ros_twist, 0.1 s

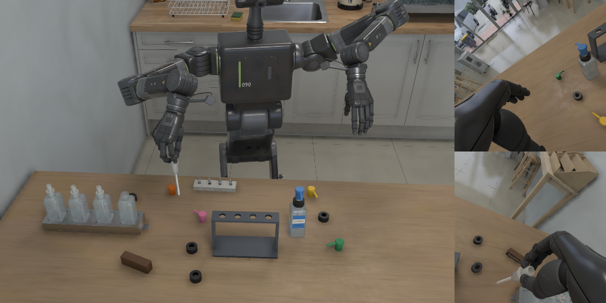R 563 -312 1197, 0 0 -100, 87 -50 0, 9, tips 15 34 124, 24 56 125, 6 60 125, -10 43 56, -22 42 50. L 408 276 1187, 0 0 -100, -100 0 0, 96, tips 15 12 123, 21 -106 124, 4 -106 125, -13 -107 122, -28 -104 102. Base. Camera 1713 -220 2014, -82 5 -57, 7 100 -2

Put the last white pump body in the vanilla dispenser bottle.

right_twist: {linear: {x: -0.080, y: -0.265, z: 0.005}, angular: {x: 0.00, y: 0.00, z: 0.00}}
right_gripper: {position: 0.000}
right_thumb: {thumb_x: 0.000, thumb_y: 0.000, thumb_z: 0.000}
right_index: {index_x: 0.000, index_y: 0.000, index_z: 0.000}
right_middle: {middle_x: 0.000, middle_y: 0.000, middle_z: 0.000}
right_ring: {ring_x: 0.000, ring_y: 0.000, ring_z: 0.000}
right_little: {little_x: 0.000, little_y: 0.000, little_z: 0.000}
left_twist: {linear: {x: -0.001, y: -0.004, z: 0.001}, angular: {x: 0.00, y: 0.00, z: 0.00}}
left_gripper: {position: 0.096}
left_thumb: {thumb_x: 0.000, thumb_y: 0.000, thumb_z: 0.000}
left_index: {index_x: 0.000, index_y: 0.000, index_z: 0.000}
left_middle: {middle_x: 0.000, middle_y: 0.000, middle_z: 0.000}
left_ring: {ring_x: 0.000, ring_y: 0.000, ring_z: 0.000}
left_little: {little_x: 0.000, little_y: 0.000, little_z: 0.000}
cmd_vel: {linear: {x: 0.000, y: 0.000}, angular: {z: 0.00}}
